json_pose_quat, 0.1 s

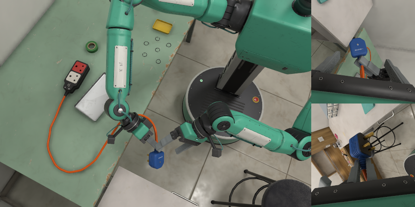R 645 -304 223, 22 80 -56, -34 -48 -81, 15. L 642 -263 258, 60 -53 -59, 25 -58 78, 110. Camera 809 -270 1097, -34 -11 -93, -36 93 2
{"right": {"position": [0.645, -0.304, 0.223], "rotation": [0.467, -0.860, 0.206, -0.018], "gripper": 0.015}, "left": {"position": [0.642, -0.263, 0.258], "rotation": [0.382, 0.856, 0.253, 0.240], "gripper": 0.110}}

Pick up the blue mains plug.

{"right": {"rotation": [0.466, -0.860, 0.207, -0.019], "gripper": 0.000}, "left": {"position": [0.641, -0.265, 0.259], "rotation": [0.377, 0.857, 0.257, 0.240], "gripper": 0.074}}
